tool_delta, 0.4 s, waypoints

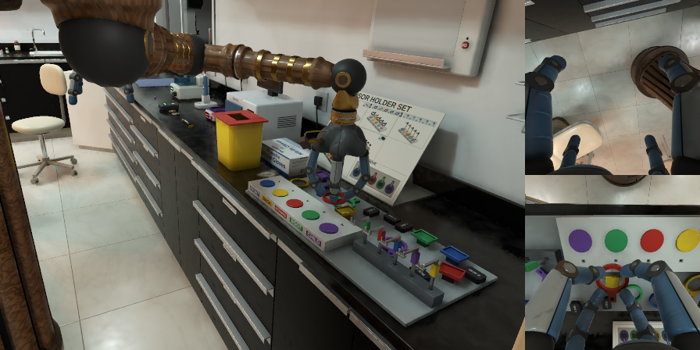R 199 405 874, 1 100 1, 26 -1 96, 43, tips 0 -30 178, 33 0 179, 0 32 178, -33 -1 178. L -486 242 1184, 0 100 0, 90 0 -45, 195, tips 0 110 179, 110 0 179, 0 -110 179, -110 0 179. Base. Camera 506, 1 39 92, 100 -4 0

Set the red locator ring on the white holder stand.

R582508498501501499485t500509496i484501493m500484493r516501493 L500500500500500500500 B500500500
